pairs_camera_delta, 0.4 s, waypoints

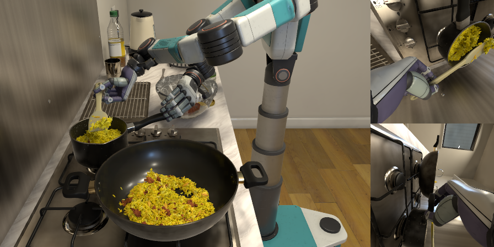R -53 -25 1050, -77 64 -8, 31 26 -91, 20, tips 15 31 122, 21 66 123, 4 67 123, -12 63 120, -28 66 108. L -271 -93 1099, -87 20 -44, 1 -90 -43, 3, tips 16 -39 122, 23 -58 122, 7 -55 122, -8 -29 64, -17 -31 56. Camera 1514, 0 -88 -48

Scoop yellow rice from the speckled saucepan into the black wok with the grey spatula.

R: position x=+0 y=+0 z=+0 rotation rx=+0.1 ry=-0.1 rz=-0.1 grip=-15 thumb thumb_x=+0 thumb_y=+24 thumb_z=-9 index index_x=-2 index_y=-14 index_z=-4 middle middle_x=+0 middle_y=-10 middle_z=-3 ring ring_x=+0 ring_y=+0 ring_z=+0 little little_x=+0 little_y=+1 little_z=+0 | L: position x=-1 y=-1 z=+1 rotation rx=-1.0 ry=-0.1 rz=-0.2 grip=-3 thumb thumb_x=-1 thumb_y=-22 thumb_z=-10 index index_x=-2 index_y=+14 index_z=-5 middle middle_x=-1 middle_y=+7 middle_z=-4 ring ring_x=+0 ring_y=+0 ring_z=-1 little little_x=+0 little_y=+0 little_z=+1
